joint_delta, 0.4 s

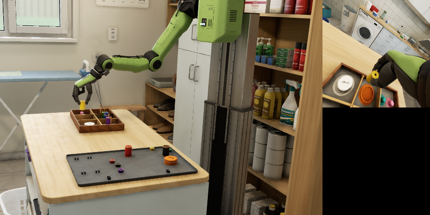R joints 22 19 73 -61 27, 607 -355 125, 3 -3 -100, 88 -48 4, 19, tips 15 27 125, 24 62 126, 6 60 125, -10 43 56. Torso joints 927. Base. Camera 1658 1248 574, -69 -69 -24, -72 70 5

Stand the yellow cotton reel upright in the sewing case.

R321587714424716485t503513497i499490497m500497499r500499500 B500500500
